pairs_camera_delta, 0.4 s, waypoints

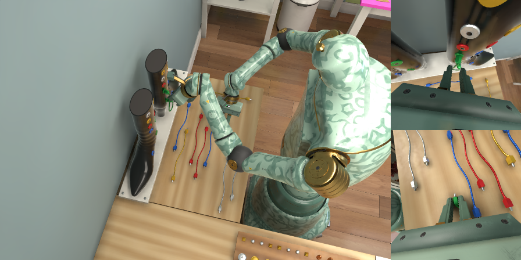R 119 -16 1657, -20 87 46, -95 -29 14, 14. L -85 -133 1485, -49 10 86, 56 -72 41, 18. Base. Camera 1459, 2 -48 -88

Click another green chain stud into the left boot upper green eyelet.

R: position x=+0 y=+1 z=+1 rotation rx=+0.1 ry=+0.1 rz=+0.0 grip=-14 | L: position x=+3 y=+1 z=+0 rotation rx=-0.4 ry=+0.2 rz=-0.1 | base forward=+0 left=+0 turn_left=+0.0
